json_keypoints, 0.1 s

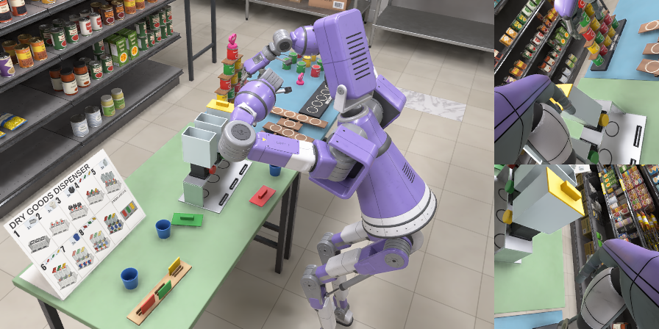R 587 -241 310, 31 -22 -92, 57 82 0, 38, tips 15 10 125, 15 83 126, 6 44 74, -10 40 66. L 461 12 322, 10 13 -99, -80 60 -1, 50, tips 15 -2 124, 15 -91 125, 7 -44 74, -10 -40 66. Base. Camera -162 1286 1248, 34 -70 -63, -89 -46 3
{"right": {"points": [548.9, -215.4, 420.7, 569.9, -265.4, 309.7, 603.3, -217.4, 309.8], "thumb": [15.4, 9.9, 124.6], "index": [15.2, 83.1, 125.7], "middle": [6.3, 43.7, 73.9], "ring": [-10.1, 40.0, 66.0]}, "left": {"points": [448.4, -2.9, 440.5, 433.0, 33.7, 321.9, 488.9, -8.8, 322.4], "thumb": [14.9, -2.2, 124.3], "index": [14.7, -91.2, 124.9], "middle": [6.6, -43.6, 73.7], "ring": [-10.2, -40.2, 65.7]}, "base": [0.0, 0.0, 0.000]}

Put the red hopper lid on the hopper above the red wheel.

{"right": {"points": [549.1, -215.3, 420.9, 570.1, -265.3, 310.0, 603.5, -217.5, 310.1], "thumb": [14.5, 9.5, 124.6], "index": [15.1, 83.2, 125.7], "middle": [6.3, 43.7, 74.1], "ring": [-10.1, 40.2, 65.2]}, "left": {"points": [417.8, 17.1, 395.1, 406.2, 53.7, 276.2, 451.3, 0.4, 275.9], "thumb": [14.2, -2.1, 124.2], "index": [14.3, -90.9, 124.8], "middle": [6.6, -43.6, 73.9], "ring": [-10.2, -40.2, 65.8]}}
